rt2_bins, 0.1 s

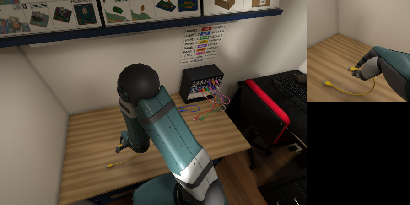R 406 237 970, -2 43 -90, 100 -1 -2, 1, tips 15 35 124, 16 56 125, 7 45 63. Base. Head -15 49. Camera 15 153 1737, 64 -17 -75, -26 -97 0

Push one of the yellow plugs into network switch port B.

0 139 107 132 124 120 123 255 128 128 128 128 128 128 128 128 128 128 128 128 128 128
